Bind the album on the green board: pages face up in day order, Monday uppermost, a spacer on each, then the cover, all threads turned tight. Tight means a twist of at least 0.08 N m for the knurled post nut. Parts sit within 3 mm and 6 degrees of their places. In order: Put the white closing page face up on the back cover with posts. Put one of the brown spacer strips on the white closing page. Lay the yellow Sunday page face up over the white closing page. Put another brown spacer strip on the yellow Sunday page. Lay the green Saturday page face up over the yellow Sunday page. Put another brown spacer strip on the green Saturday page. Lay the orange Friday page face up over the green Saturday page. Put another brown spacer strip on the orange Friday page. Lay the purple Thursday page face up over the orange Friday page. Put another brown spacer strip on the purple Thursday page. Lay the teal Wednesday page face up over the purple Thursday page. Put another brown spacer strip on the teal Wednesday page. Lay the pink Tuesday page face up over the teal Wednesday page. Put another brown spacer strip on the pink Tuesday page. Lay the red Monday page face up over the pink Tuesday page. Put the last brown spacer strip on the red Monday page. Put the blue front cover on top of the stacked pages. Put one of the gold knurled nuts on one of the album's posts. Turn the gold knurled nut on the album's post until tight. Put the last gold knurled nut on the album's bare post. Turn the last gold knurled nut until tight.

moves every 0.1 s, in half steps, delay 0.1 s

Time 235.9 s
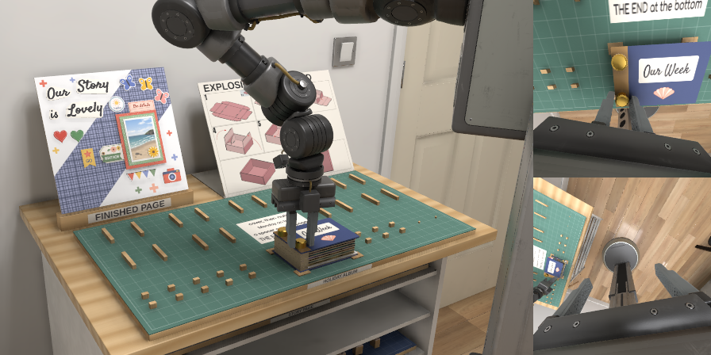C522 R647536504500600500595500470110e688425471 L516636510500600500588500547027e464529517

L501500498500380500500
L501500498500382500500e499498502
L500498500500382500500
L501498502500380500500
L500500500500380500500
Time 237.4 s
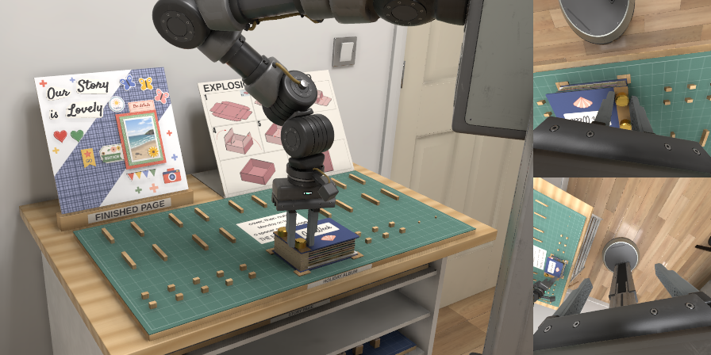C522 R647536504500600500595500470110e688425471 L516636510500600500404500473027e464529517

L502500501500500500485
hold
hold
hold
hold
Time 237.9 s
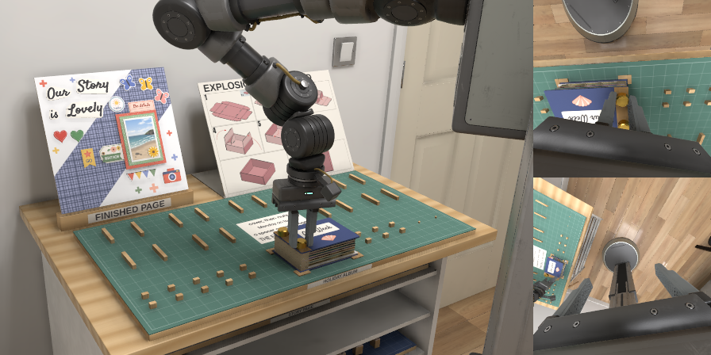C522 R647536504500600500595500470110e688425471 L517636510500600500404500472021e464529517

hold
L500500500500546500500
L500500500500594500500
L500500500500618500500e501496504
L500500500500620500500
L500500500500618500500
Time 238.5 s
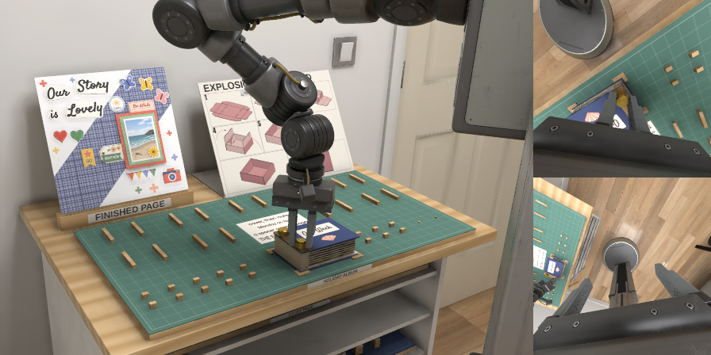C522 R647536504500600500595500470110e688425471 L516636510500600500409500543021e464529517

L500500500500618500500
L500500500500620500500
L500500500500620500500
L500500500500620500500
L501500498500620500500
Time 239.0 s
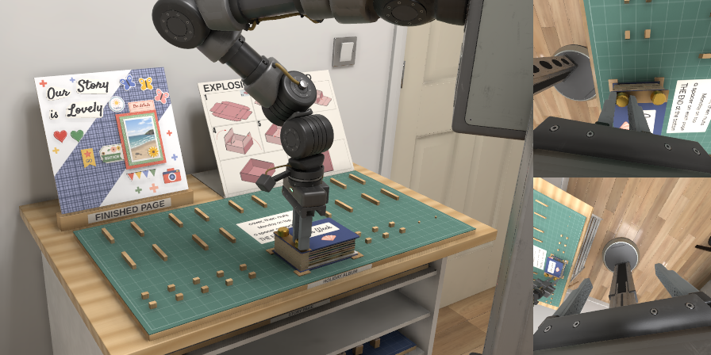C522 R647536504500600500595500470110e688425471 L516636510500600500491500600021e464529517

L501500498500620500500e503498505
L501500498500620500500
L500500500500618500500
L500500500500620500500
L501500498500618500500
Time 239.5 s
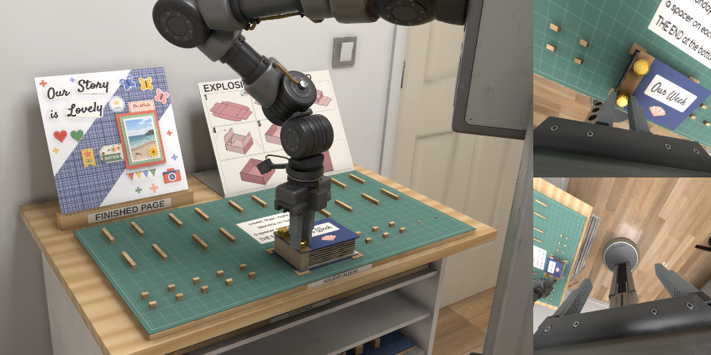C522 R647536504500600500595500470110e688425471 L516636510500600500582500557021e464529517

L501500498500618500500
L501500498500618500500
L501500498500618500500
L500500500500620500500e501498504
L500500500500620500500
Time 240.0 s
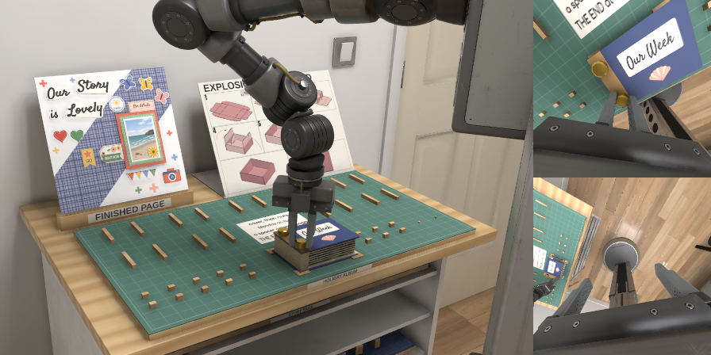C522 R647536504500600500595500470110e688425471 L517636510500600500591500458021e464529517

L500500500500618500500
L500500500500620500500
L500500500500620500500
L500500500500618500500
L500500500500620500500
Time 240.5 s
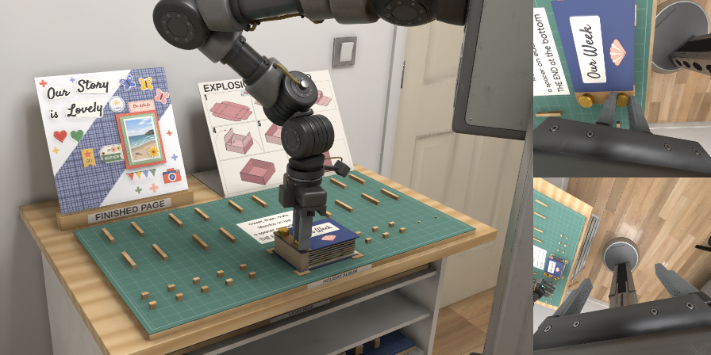C522 R647536504500600500595500470110e688425471 L517636510500600500510500400021e464530517

L500500500500612500510e499498502
L500500500500572500506
L500500500500530500500
L500500500500506500500
hold
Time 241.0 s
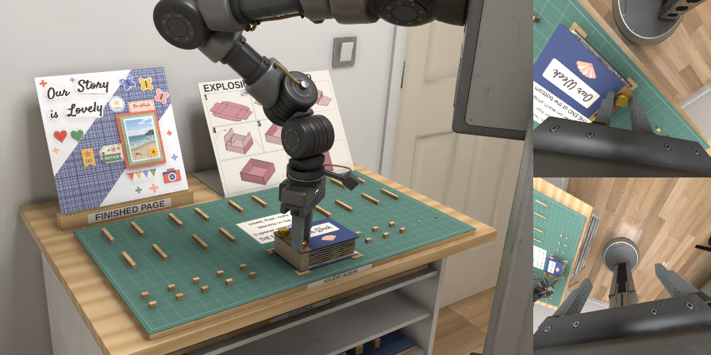C522 R647536504500600500595500470110e688425471 L516636510500600500457500410027e464529517

hold
L501500498500454500500
L501500498500406500500
L500500500500382500500
L500500500500382500500
L500500500500382500500e501496504
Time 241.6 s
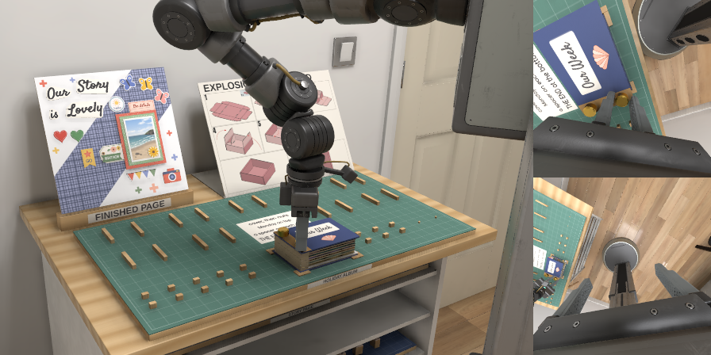C522 R647536504500600500595500470110e688425471 L516636510500600500517500402027e464530517

L500498500500380500500
L502498501500380500500
L501500498500382500500
L500500500500382500500
L500500500500380500500
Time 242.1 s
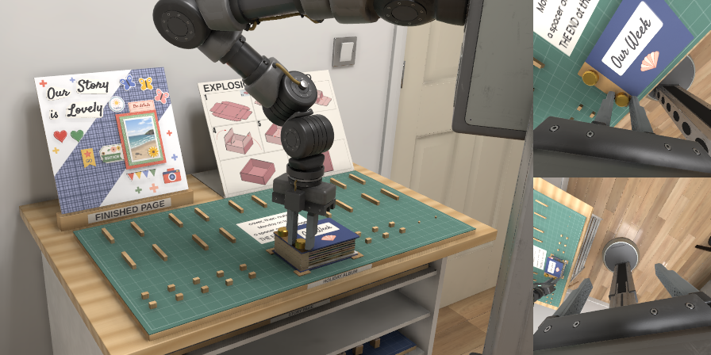C522 R647536504500600500595500470110e688425471 L517636510500600500594500465027e464529517

L500500500500380500500
L500500500500380500500
L500500500500382500500e501498502
L500500500500380500500
L500498500500380500500
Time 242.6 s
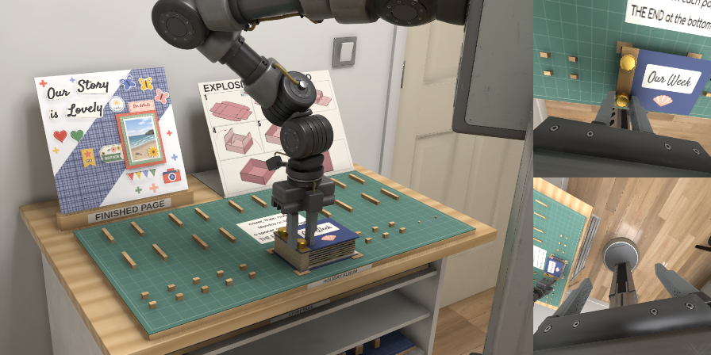C522 R647536504500600500595500470110e688425471 L516636510500600500577500564027e464529517

L500498500500382500500
L500500500500382500500
L501500498498382499500
L500500500498380499500e503498505
L500500500500380500500
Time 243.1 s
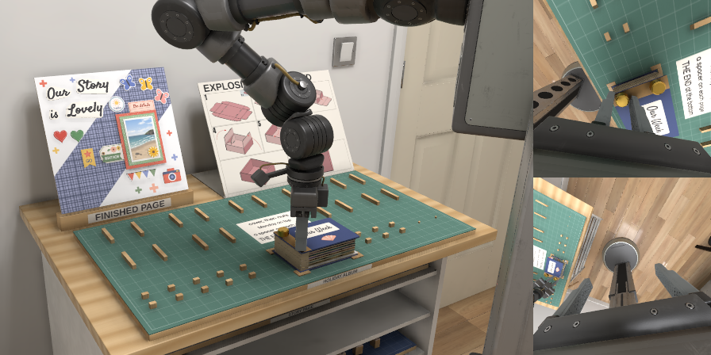C522 R647536504500600500595500470110e688425471 L516636510500600500483500599027e464529516

L500500500499380502500
L501500498498382499500
L502500501500382500500
L500500500500380500500
L500500500500382500500
